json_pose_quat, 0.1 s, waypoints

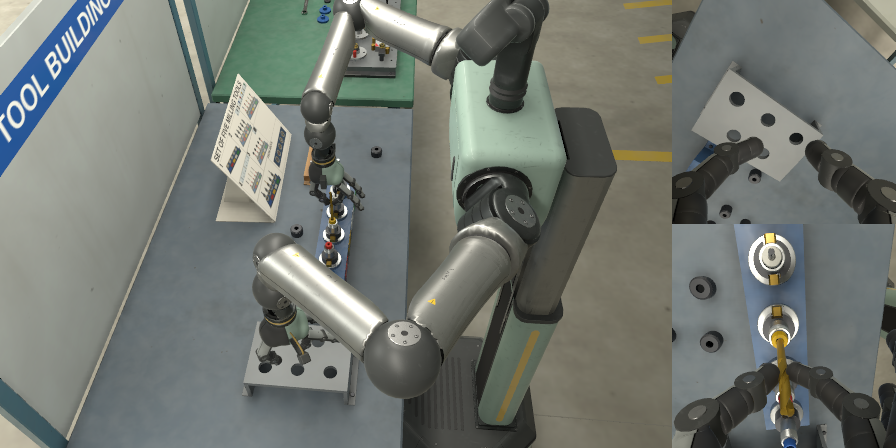R 422 -162 221, -6 0 -100, -100 2 6, 4, tips 0 -12 145, 23 82 143, 0 9 147, -23 83 143. L 453 350 315, 1 0 -100, 85 52 1, 32, tips 0 26 145, 23 -103 129, 0 -24 146, -23 -102 129. Base. Camera 259 891 1346, 9 -65 -75, -99 -9 -5
{"right": {"position": [0.422, -0.162, 0.221], "rotation": [0.022, 0.700, -0.714, -0.022], "gripper": 0.004, "thumb": [0.000, -0.012, 0.145], "index": [0.023, 0.082, 0.143], "middle": [0.000, 0.009, 0.147], "ring": [-0.023, 0.083, 0.143]}, "left": {"position": [0.453, 0.350, 0.315], "rotation": [0.004, 0.489, 0.872, 0.001], "gripper": 0.032, "thumb": [0.000, 0.026, 0.145], "index": [0.023, -0.103, 0.129], "middle": [0.000, -0.024, 0.146], "ring": [-0.023, -0.102, 0.129]}, "base": [0.000, 0.000, 0.000]}

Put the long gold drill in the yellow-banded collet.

{"right": {"position": [0.422, -0.162, 0.216], "rotation": [0.018, 0.700, -0.714, -0.021], "gripper": 0.000, "thumb": [0.000, -0.007, 0.142], "middle": [0.000, 0.001, 0.143]}, "left": {"position": [0.453, 0.351, 0.315], "rotation": [0.006, 0.489, 0.872, -0.001], "gripper": 0.033, "index": [0.023, -0.103, 0.128], "ring": [-0.023, -0.102, 0.130]}, "base": [0.000, 0.000, 0.001]}
